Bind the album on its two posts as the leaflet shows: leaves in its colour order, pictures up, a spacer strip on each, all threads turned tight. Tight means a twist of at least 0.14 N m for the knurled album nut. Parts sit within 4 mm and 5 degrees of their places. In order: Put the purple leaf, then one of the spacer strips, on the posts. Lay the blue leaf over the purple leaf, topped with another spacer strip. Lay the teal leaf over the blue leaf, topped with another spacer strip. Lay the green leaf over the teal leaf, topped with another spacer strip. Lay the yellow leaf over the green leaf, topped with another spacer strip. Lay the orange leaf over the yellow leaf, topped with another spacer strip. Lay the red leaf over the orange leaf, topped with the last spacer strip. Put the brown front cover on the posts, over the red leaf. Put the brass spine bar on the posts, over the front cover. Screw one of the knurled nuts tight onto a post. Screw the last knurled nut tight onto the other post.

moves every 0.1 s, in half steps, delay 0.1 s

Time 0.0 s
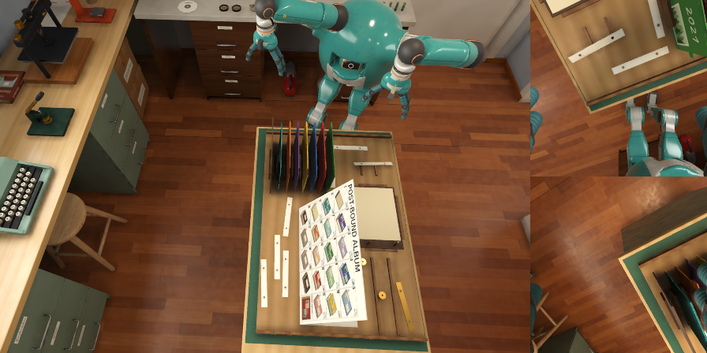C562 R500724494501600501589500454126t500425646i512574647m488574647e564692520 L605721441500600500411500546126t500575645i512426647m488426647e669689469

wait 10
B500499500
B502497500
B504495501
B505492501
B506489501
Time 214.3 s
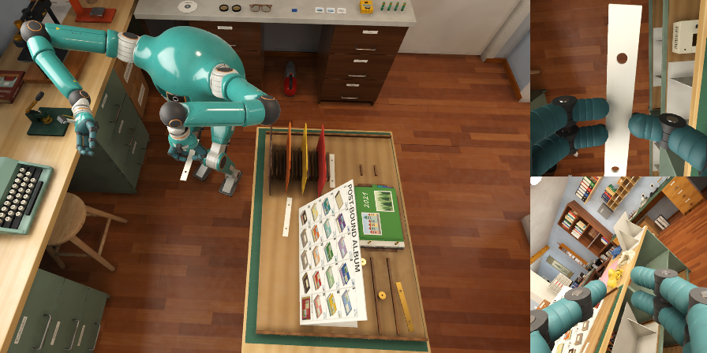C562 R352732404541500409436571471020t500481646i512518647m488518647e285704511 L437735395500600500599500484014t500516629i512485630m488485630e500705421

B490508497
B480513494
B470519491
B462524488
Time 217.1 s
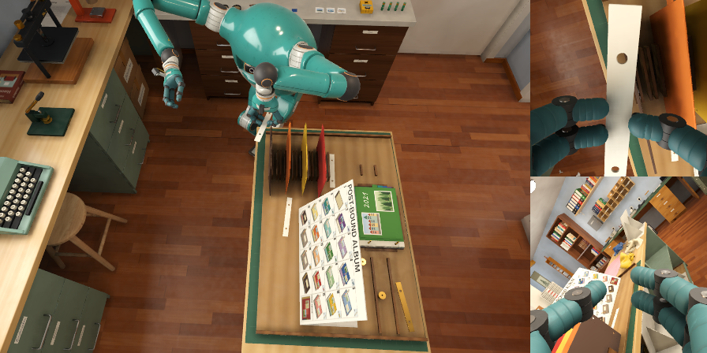C562 R421732457524500403432571483020t500481646i512518647m488518647e374704575 L503736432500600500594500467014t500516629i512485630m488485630e570705447

B483523493
B481525492
B480526492
B479528491
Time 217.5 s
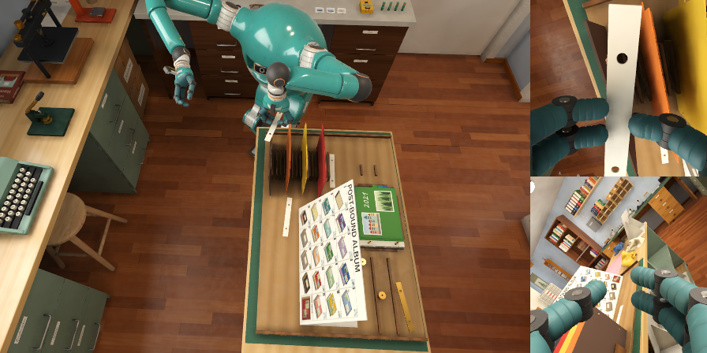C562 R431732459522500402431571484020t500481646i512518647m488518647e387704578 L513736433500600500593500464014t500516629i512485630m488485630e580705446

B478530490
B476532490
B475533490
B474535489
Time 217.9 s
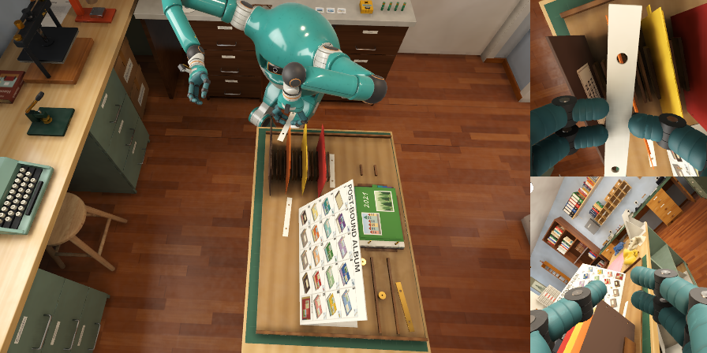C562 R445732461519500402431571486020t500481646i512518647m488518647e405704582 L525736433500600500592500462014t500516629i512485630m488485630e594705444

B473536489
B472537488
B472538488
B471539488
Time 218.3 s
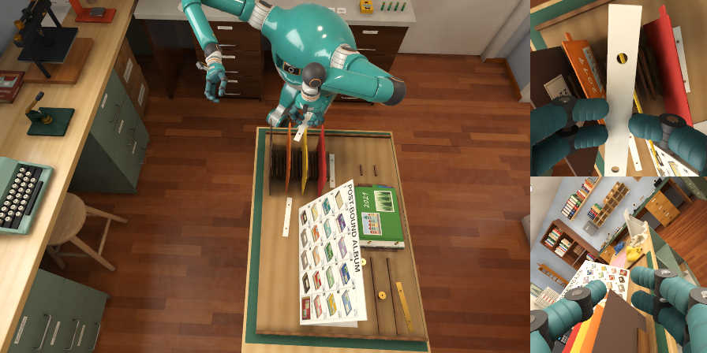C562 R461732464516500401430571489020t500481646i512518647m488518647e425704586 L541736433500600500591500458014t500516629i512485630m488485630e609705442

B471539488
B470540487
B470540487
B470541487
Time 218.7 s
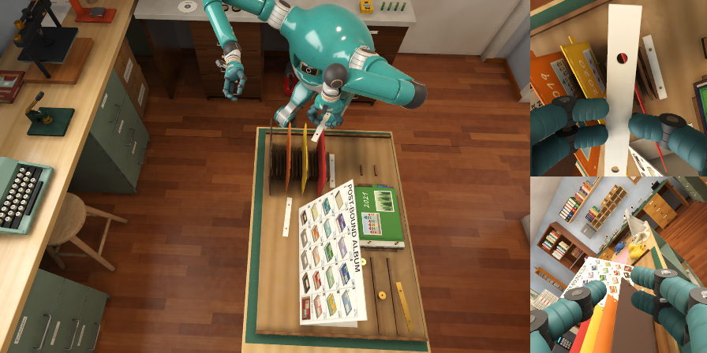C562 R479732466512500401430571491020t500481646i512518647m488518647e447704589 L557736432500600500589500455014t500516629i512485630m488485630e626705438

B469541487
B469541487
B469541487
B469541487
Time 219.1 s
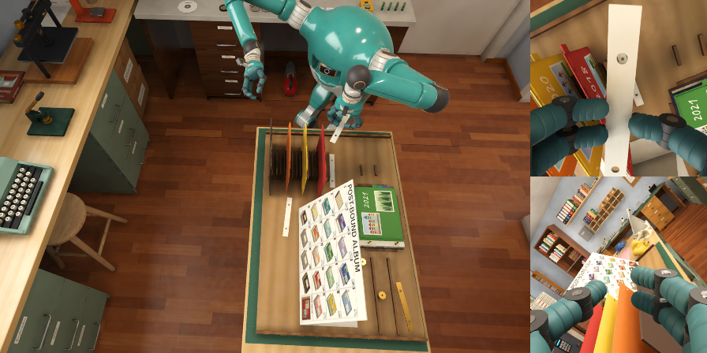C562 R497732468508500400430571494020t500481646i512518647m488518647e470704592 L574736430500600500587500452014t500516629i512485630m488485630e643705434

B470541487
B470540488
B470540488
B471539488
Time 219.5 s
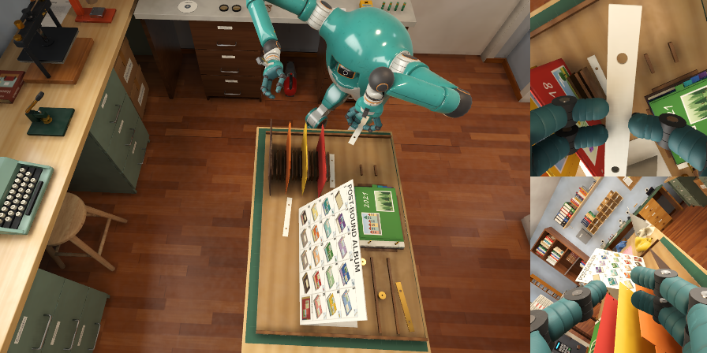C562 R515732468504500400430571497020t500481646i512518647m488518647e493704593 L590736428500600500586500448014t500516629i512485630m488485630e659705429

B472538488
B473537488
B473536488
B474535489
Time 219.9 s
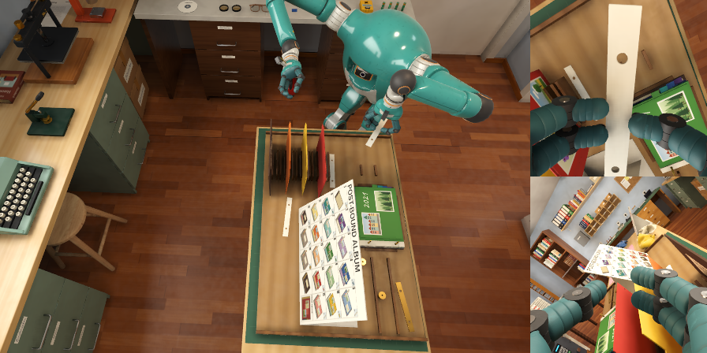C562 R531732468501500400430571499020t500481646i512518647m488518647e514704594 L605736425500600500584500445014t500516629i512485630m488485630e674705424

B475534490
B476532490
B477530490
B478529491
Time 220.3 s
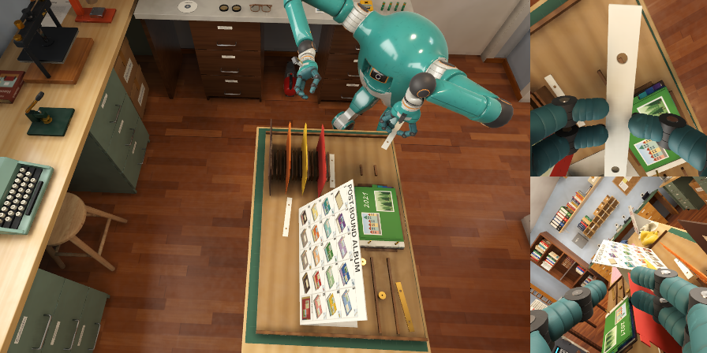C562 R546732468498500400430571502020t500481646i512518647m488518647e532704594 L618736422500600500582500443014t500516629i512485630m488485630e687705419

B479527492
B481526492
B482524492
B484522493
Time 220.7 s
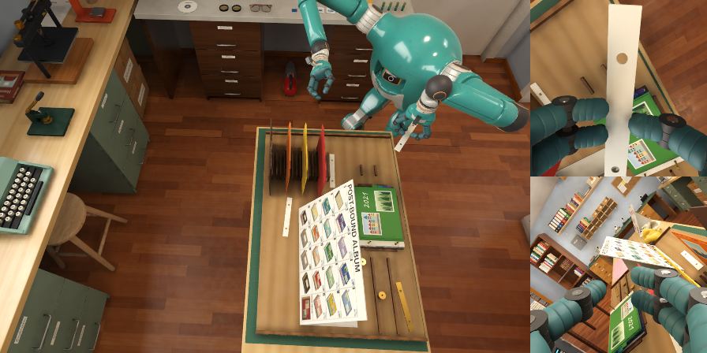C562 R557732467495500400430571503020t500481646i512518647m488518647e547704594 L629736420500600500581500441014t500516629i512485630m488485630e698705415

B485519494
B487517495
B488515495
B490513496
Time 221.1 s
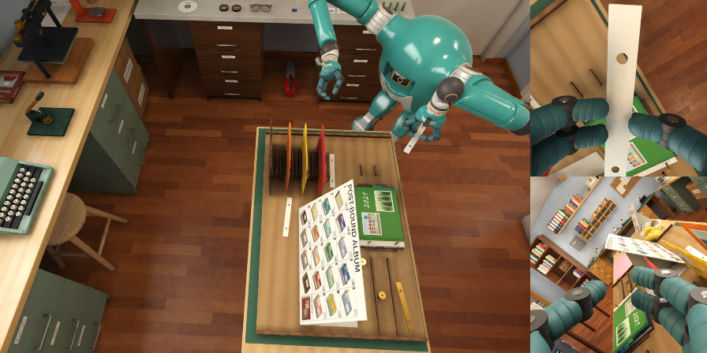C562 R565732466494500400430571505020t500481646i512518647m488518647e557704593 L636736418500600500580500439014t500516629i512485630m488485630e705705412

B492511496
B494509497
B495506498
B497504499
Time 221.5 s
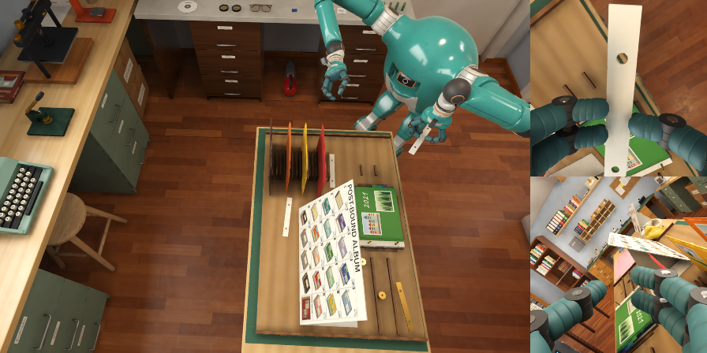C562 R569732466493500400430571505020t500481646i512518647m488518647e562704593 L639736417500600500579500439014t500516629i512485630m488485630e708705410

hold
B499505499
B499512497
B499520495
